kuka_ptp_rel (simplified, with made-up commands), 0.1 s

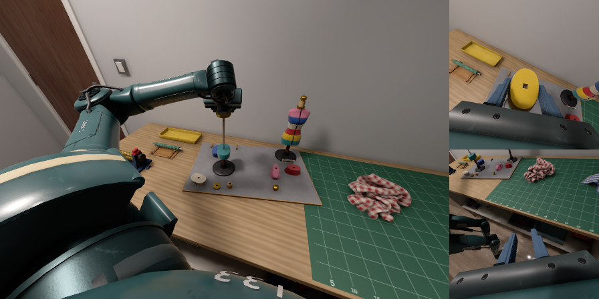R joints 39 104 -58 77 -24 77 81, 356 -541 204, 39 66 -64, 86 -50 0, 29. L joints 99 72 -83 121 -130 98 81, 486 411 311, 58 50 -64, 65 -76 0, 56. Torso joints 404. Base. Head 42 37. Camera 94 58 526, 60 53 -60, 66 -75 0

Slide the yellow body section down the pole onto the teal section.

R: PTP_REL {A1 0.00, A2 0.01, A3 0.05, A4 0.06, A5 -0.04, A6 -0.03, A7 0.07}
L: PTP_REL {A1 -1.54, A2 0.50, A3 -0.68, A4 0.61, A5 -1.29, A6 -1.21, A7 1.12}
L: GRIP(51.1)
